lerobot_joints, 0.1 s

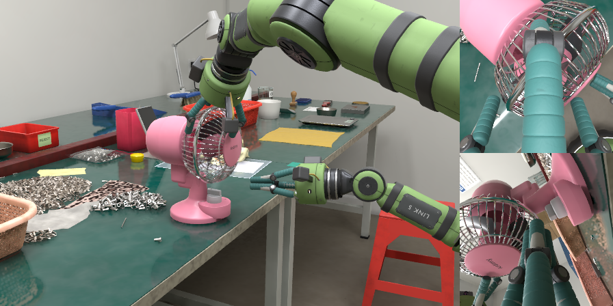R joints -1 17 2 114 -151 29 -104, 586 -245 75, 98 18 -10, -8 -9 -99, 2. L joints 112 -11 -119 49 -62 41 -146, 654 -169 213, 51 -44 -74, -44 -87 22, 87. Torso joints 596. Camera 176 671 393, 44 -86 -24, -89 -46 1
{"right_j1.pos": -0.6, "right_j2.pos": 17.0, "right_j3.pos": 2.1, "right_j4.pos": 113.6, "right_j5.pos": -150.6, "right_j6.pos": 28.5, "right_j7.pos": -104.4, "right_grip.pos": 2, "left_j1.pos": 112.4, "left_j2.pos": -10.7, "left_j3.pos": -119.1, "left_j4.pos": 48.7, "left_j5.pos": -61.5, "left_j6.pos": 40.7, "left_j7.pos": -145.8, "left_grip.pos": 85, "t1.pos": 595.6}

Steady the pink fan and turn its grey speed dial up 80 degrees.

{"right_j1.pos": 6.1, "right_j2.pos": 9.9, "right_j3.pos": 1.4, "right_j4.pos": 105.7, "right_j5.pos": -153.9, "right_j6.pos": 27.9, "right_j7.pos": -107.3, "right_grip.pos": 0, "left_j1.pos": 111.8, "left_j2.pos": -11.4, "left_j3.pos": -119.3, "left_j4.pos": 48.2, "left_j5.pos": -61.4, "left_j6.pos": 41.1, "left_j7.pos": -145.7, "left_grip.pos": 80, "t1.pos": 595.3}
